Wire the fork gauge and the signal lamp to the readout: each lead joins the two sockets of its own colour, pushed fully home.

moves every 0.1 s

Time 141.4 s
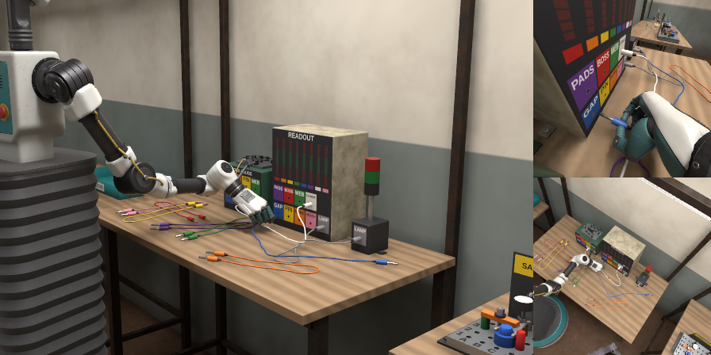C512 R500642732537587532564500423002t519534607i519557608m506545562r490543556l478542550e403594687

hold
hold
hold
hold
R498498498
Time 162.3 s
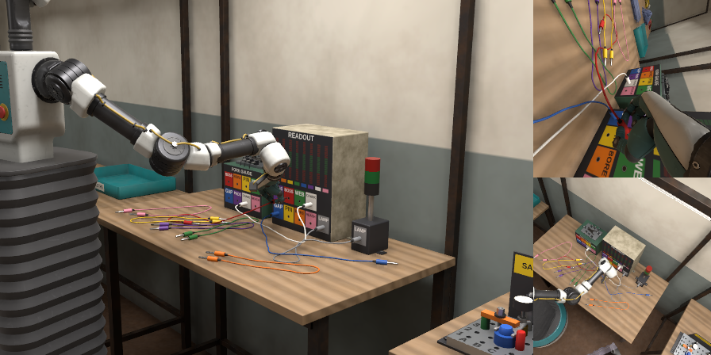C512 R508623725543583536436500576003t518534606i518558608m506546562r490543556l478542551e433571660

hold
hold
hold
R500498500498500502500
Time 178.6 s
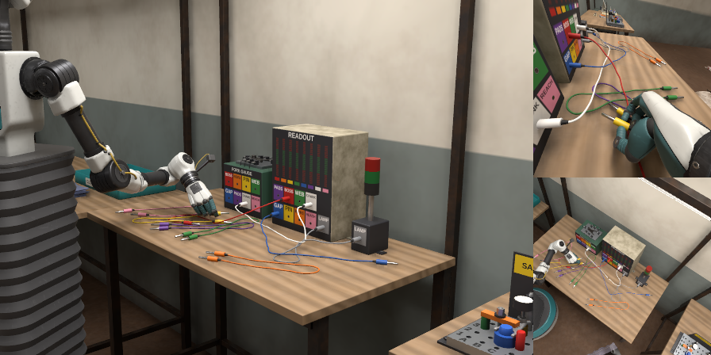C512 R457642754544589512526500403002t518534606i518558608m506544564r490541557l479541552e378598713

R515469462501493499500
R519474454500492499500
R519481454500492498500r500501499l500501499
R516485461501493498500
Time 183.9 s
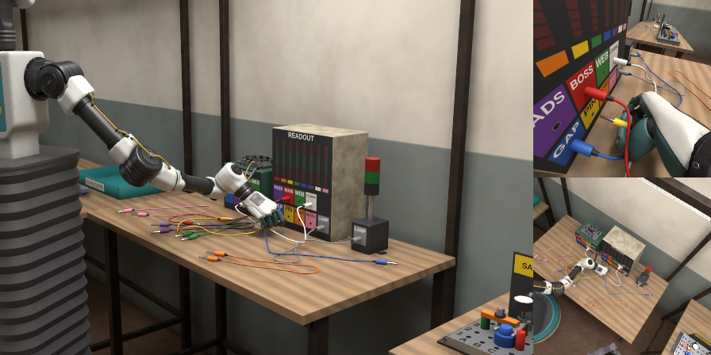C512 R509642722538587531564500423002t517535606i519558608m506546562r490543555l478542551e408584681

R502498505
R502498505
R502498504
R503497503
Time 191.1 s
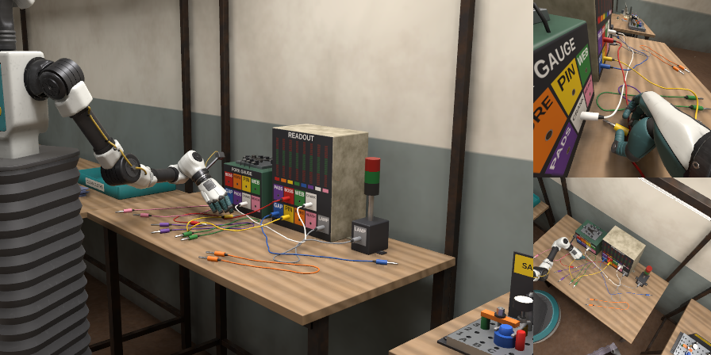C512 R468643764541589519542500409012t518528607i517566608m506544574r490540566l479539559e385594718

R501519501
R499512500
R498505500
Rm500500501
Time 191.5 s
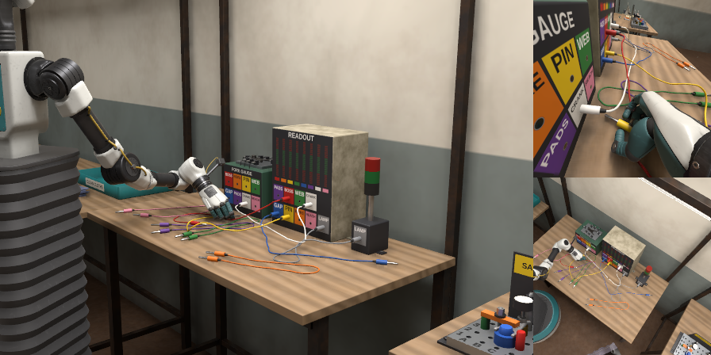C512 R468648765541589519542500409012t518528607i517566608m506544573r490540566l479539559e385593719

R498501499
Rm500500502
hold
Rt500505500i501495500
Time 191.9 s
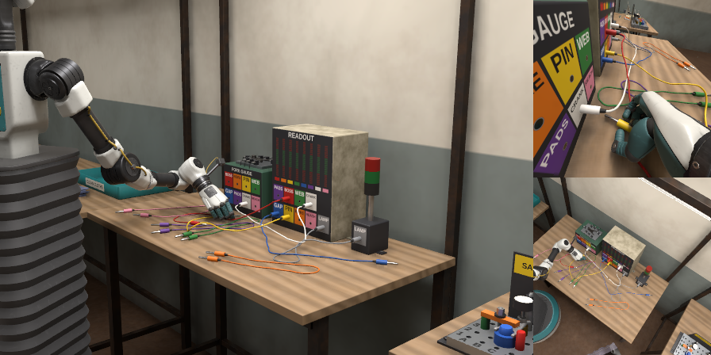C512 R468648765541589519542500409012t518528607i517566608m506544573r490540566l479539559e385593719

hold
R497501499i501495500
Ri500495500
Ri500495500
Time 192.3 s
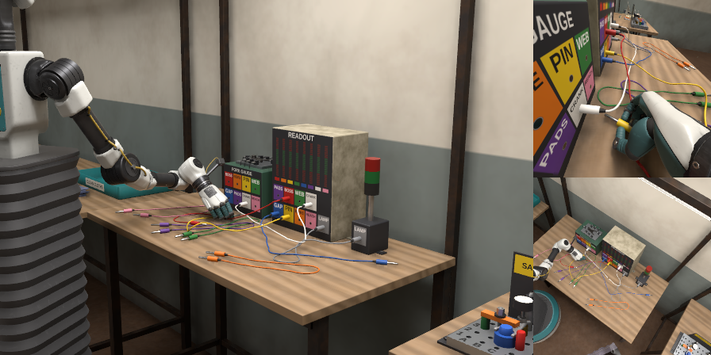C512 R468648764541589519542500409004t518533607i518560608m506544573r490540566l479539559e385594719

Rt500499500i500499500
Rt500504497i501494497m500499500r500500498
Rt501509495i502490494m500500497r500500497l501500497
Rt501512494i502487493r500500497
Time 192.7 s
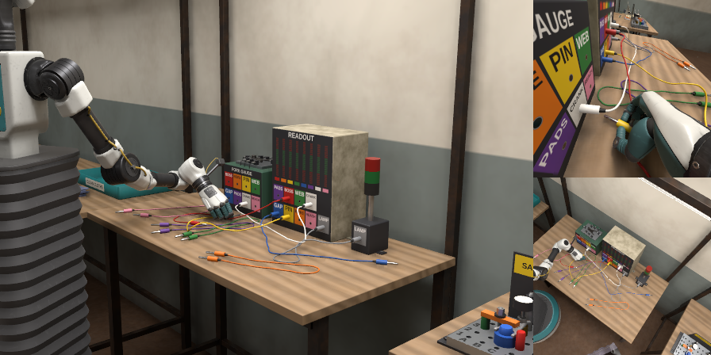C512 R468648764541589519542500409002t518534606i518557607m506544571r490540564l479539557e385594719

Rt501512494m500500497r500500497
Rm500500497r500500497l501501498
Rm500500497r500500497l501501498
Ri503488493m500500497r500500497l500500498
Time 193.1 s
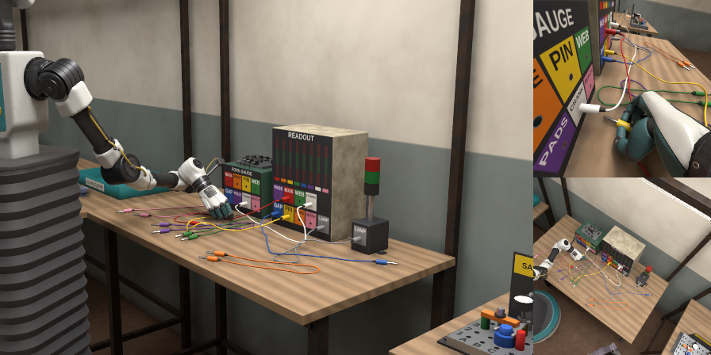C512 R468648765541589519542500409001t518534605i518557608m506544567r490540561l479540555e385594719

Rt501512494m500500497r500501497l500500498
R494497496t501515492i503485491m500500497l500500498
R483491491t502516491i504484490m500501498r500501498l500501498
R475480486t502513493i503486492m500501498r500501498
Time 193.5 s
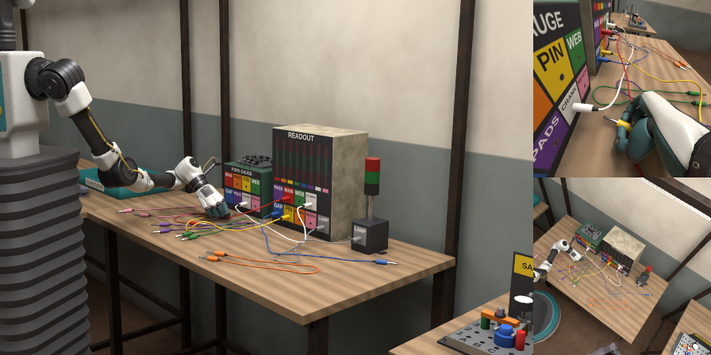C512 R464646762541589519542500409001t517535606i518557608m506544564r490541558l479540552e383596716

R472464481t501510495i502489494l500501499
R480452481501495499500t501512494i502488493r500501499l500501499
R500448488502484498500t502514493i503486492r499501499
R520456500502479497500t502515492i502485491r499501499
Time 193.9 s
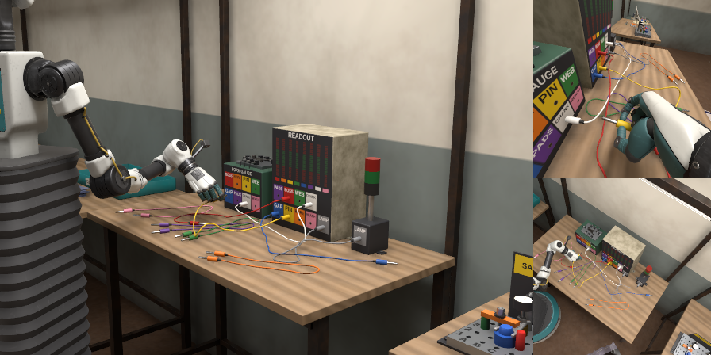C512 R460627757540588527555501417001t517535606i520557608m506545563r490542556l478542551e381600702

R531478514501484497500t503517490i501483489r500501499
R531497521500492498500
R523504520500497499500
R513502513
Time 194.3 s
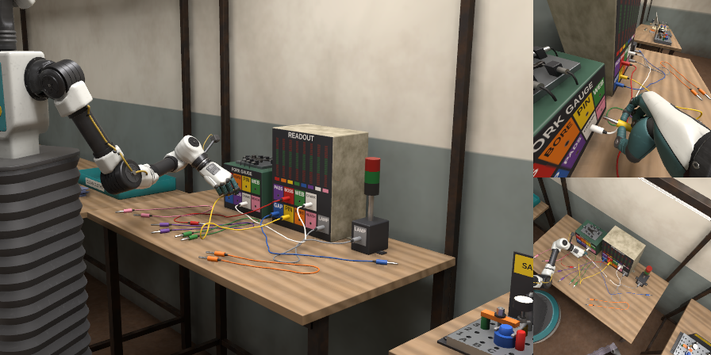C512 R471626764538587532564500423001t517535606i519557608m506545563r490543556l478542551e388596704

R505500506t503516491i503484490
R501499501t502511494i502488493
R499498500t501507497i501492496r499501499
hold
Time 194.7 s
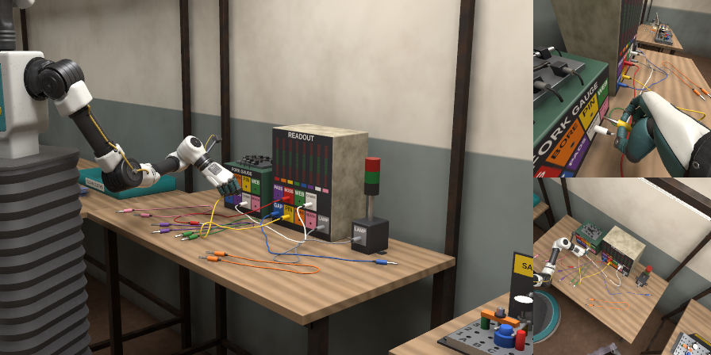C512 R472626765538587532564500423002t517534606i518557608m506545563r490543555l478542551e389596706

Ri502492495r500501500
Rt501508496
R499498500
hold
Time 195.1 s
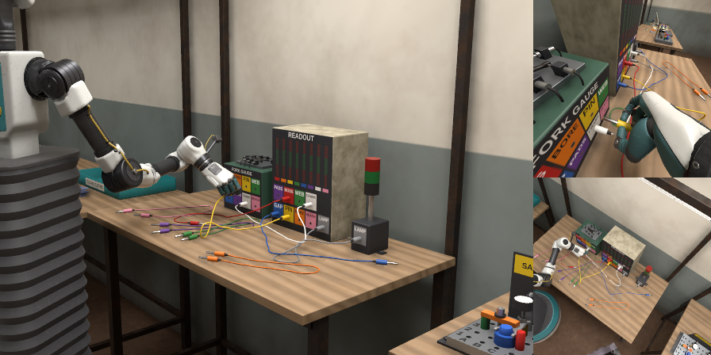C512 R472626765538587532564500423002t517534606i519557608m506545563r490544556l478542551e389596706

R500498500
R501498502
R502498504
R502498505
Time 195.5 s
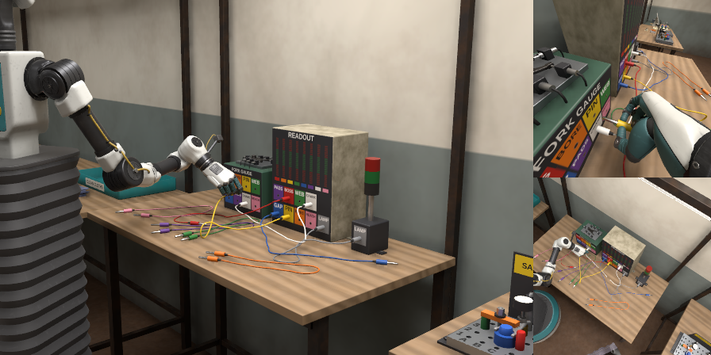C512 R473626766538587532564500423002t517534606i519557608m506545563r490544556l478542551e389595707

R503498504
R503498504
R503497504
R502498504
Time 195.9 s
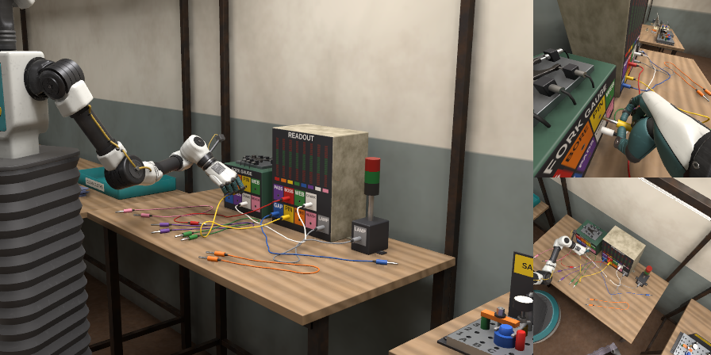C512 R475626768538587532564500423002t517534606i519557608m506545563r490544556l478542551e390594709

R503498503
R502497503
R500495502
R499494502i501491495
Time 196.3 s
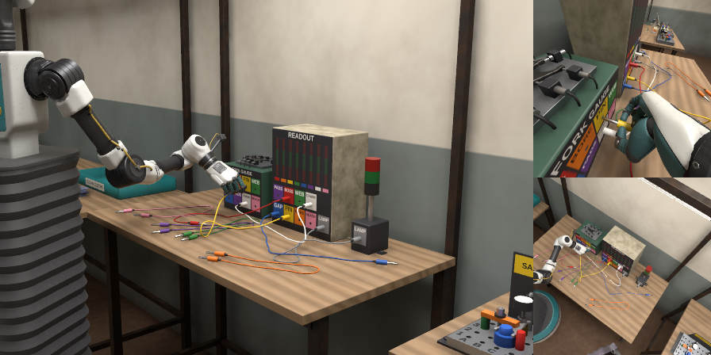C512 R476625769538587532564500423002t516534606i519557608m506545563r490544556l478542551e391594711

R499493503t501510495i501489494
R499494503t502512494i502487492
R499494503t502514493i503486491
R500495502t502512494i503487492
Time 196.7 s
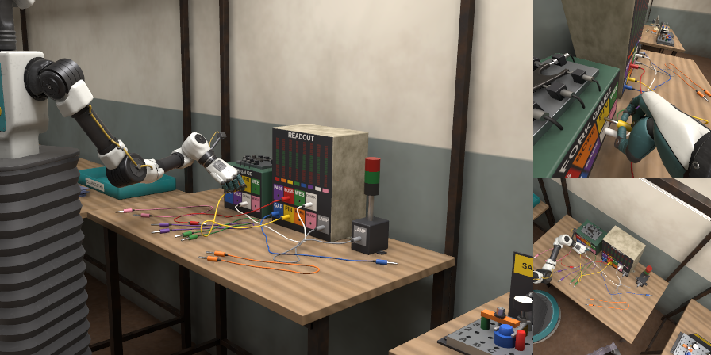C512 R476624770538587532564500423001t516535606i519557608m506545563r490544556l478542551e391593712

R502497501t501507497i502491495
R504498501t501510495i502489493
Rt501509496i502490494
Rt501508496i502491495
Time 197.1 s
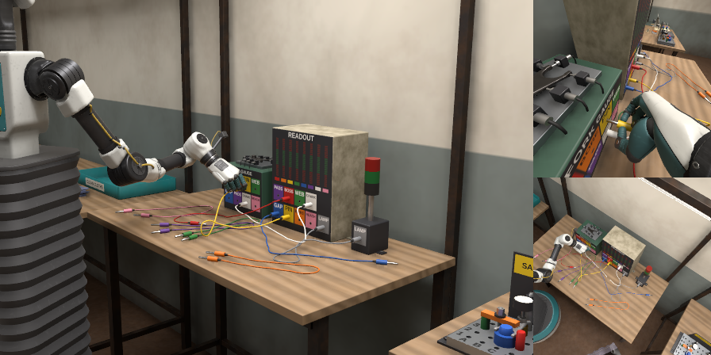C512 R477624770538587532564500423002t516534606i518557608m506545563r490544556l478542551e392592713

hold
hold
R499498500t501511494i502488492
R500498502t502513493i503486491
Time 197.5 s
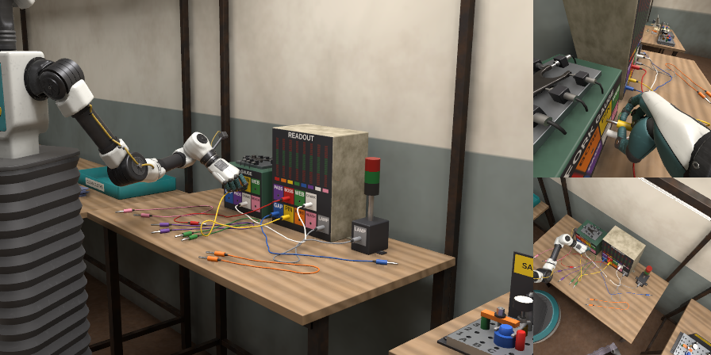C512 R477624770538587532564500423002t516534606i520557609m506545563r490544556l478542551e392593713

R502498504501501499500i501486491
R503498507501502498500t503516491i501483489
R505498508501503498500t504519489i504481487
R507498510502503497500t505521487i505478484
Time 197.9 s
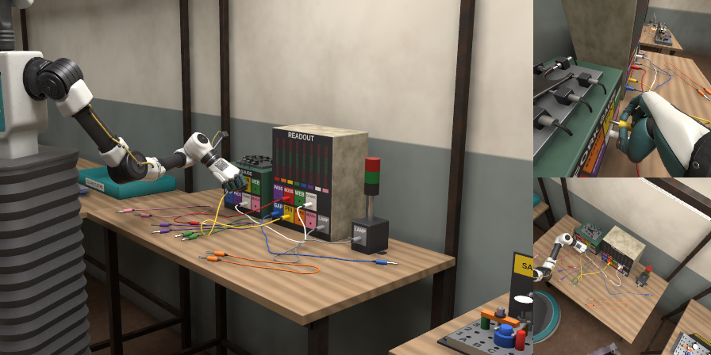C512 R478624771541586531562500421001t514535605i519557608m506545563r490544556l478542551e391592715

R510498512502503497500t506523486i505476482
R510499512502502498500t507525483i506474479
R509499511t507526482i506473478
R510499512t509526482i507474478
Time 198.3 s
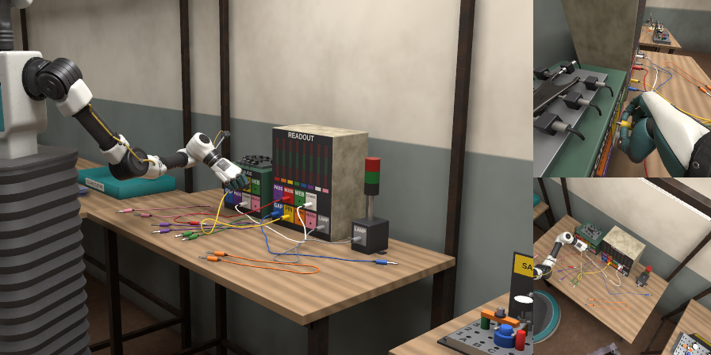C512 R481623774544584532559500419000t512536605i518558608m506545563r490544556l478542551e392590719

R511498513
R510497512500500500500
R509497511
hold
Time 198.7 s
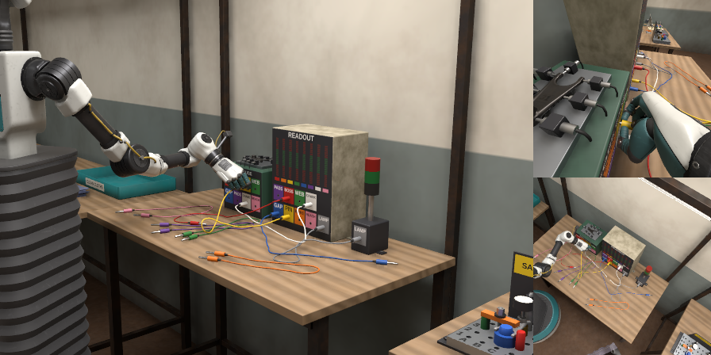C512 R482624775544585531558500419000t512537604i518558608m506545563r490544556l478542551e393588722

hold
hold
R504497505t508524484i506474481r500499500
R500497500t507517491i504481488m500499503r500499502l500499501
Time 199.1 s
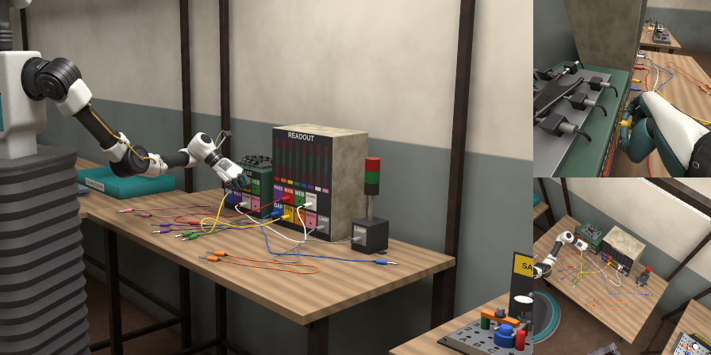C512 R482624775544584532559500419000t513537605i518558608m506545563r490543556l478542551e393588722

R499497499t506503499i501496497m500498507r500498505l501498505
Rt504493503i499507500m500499507r500499506l500499506
Rt505491502i499508500m500500506r500499504l500499504
Rt503491501i499508500m500500505r500500502
